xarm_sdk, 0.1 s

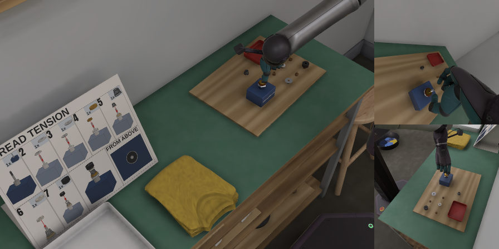R 547 16 111, 0 0 -100, 57 -82 0, 16, tips 17 25 107, 17 69 108, 6 43 74, -10 41 66, -21 39 60. Base. Camera -57 991 1186, 45 -46 -76, -72 -69 0
arm.set_servo_cartesian([546.7, 16.4, 111.5, -180.0, -0.1, 34.6])
arm.set_gripper_position(144)
arm.move_thumb(16.9, 24.8, 106.7)
arm.move_index(17.1, 68.7, 108.2)
arm.move_middle(6.4, 43.4, 74.1)
arm.move_ring(-9.8, 40.6, 65.7)
arm.move_little(-21.1, 38.7, 59.9)
base.move(0.0, 0.0, 0.0)

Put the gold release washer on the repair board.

arm.set_servo_cartesian([547.0, 15.9, 87.8, -180.0, -0.1, 34.6])
arm.move_index(17.1, 68.7, 108.1)
arm.move_middle(6.4, 43.4, 74.2)
arm.move_ring(-9.9, 40.4, 64.8)
arm.move_little(-20.8, 38.6, 60.0)
base.move(0.1, 0.1, 0.0)
